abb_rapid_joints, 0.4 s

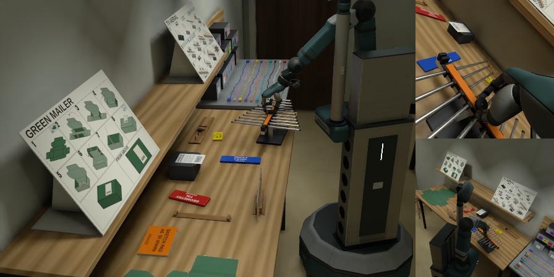R joints -82 -2 136 8 3, 106 423 154, -3 2 -100, 19 98 1, 9, tips 9 30 124, 18 64 126, 7 43 68. Torso joints 518. Base. Camera -1791 971 1025, 88 -12 -45, -16 -98 -7
MoveAbsJ [-81.5,-1.6,136.0,7.8,3.4], vmax, fine, tool0;
g_MoveTo 9.3;
Set_thumb [8.7,29.5,123.7];
Set_index [17.7,64.1,126.0];
Set_middle [6.5,43.5,67.7];
Set_torso [518.0];
Set_base [0.0,0.0,0.0];

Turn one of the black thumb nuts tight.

MoveAbsJ [-79.6,-3.0,140.3,2.2,28.0], vmax, fine, tool0;
g_MoveTo 0.0;
Set_thumb [21.8,54.9,114.5];
Set_index [20.0,36.9,114.9];
Set_middle [6.5,43.5,64.8];
Set_base [-0.1,0.0,0.0];
